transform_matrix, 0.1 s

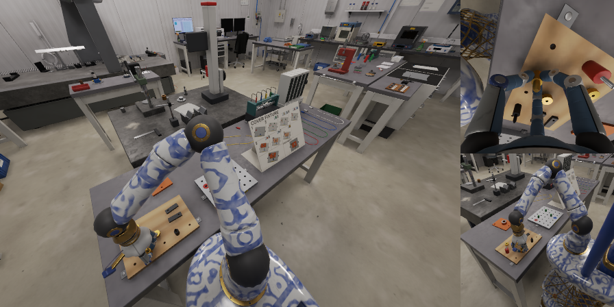R 324 232 37, -1 0 -100, 100 -4 -1, 11, tips 0 -14 145, 11 7 144, -12 7 145. Base. Camera 5 100 685, 57 -45 -68, -62 -79 0
matrix: 0.044 0.999 -0.008 0.324 0.999 -0.044 0.000 0.232 -0.001 -0.008 -1.000 0.037; gripper: 0.011; thumb: 0.000 -0.014 0.145; index: 0.011 0.007 0.144; middle: -0.012 0.007 0.145
base: 0.000 0.000 0.000

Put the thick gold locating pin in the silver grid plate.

matrix: 0.044 0.999 -0.008 0.324 0.999 -0.044 0.000 0.232 0.000 -0.008 -1.000 0.037; gripper: 0.022; thumb: 0.000 0.012 0.127; index: -0.020 -0.011 0.117; middle: 0.020 -0.012 0.116
